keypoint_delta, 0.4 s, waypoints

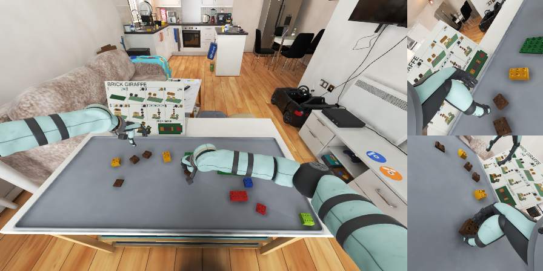R -64 528 334, 0 100 0, -68 0 73, 29, tips 13 18 104, 17 60 105, 4 61 105. L -282 429 433, 0 100 0, -36 0 -93, 55, tips 12 -5 104, 18 -73 106, 3 -74 105. Base. Head 0 31. Camera 552, 0 68 73, 100 0 0

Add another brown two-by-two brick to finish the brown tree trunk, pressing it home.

R500500500488500513511500487t502520494i500487496m500494498 L500500500501500500499500501t500500500i499500500m500500500 B500500500
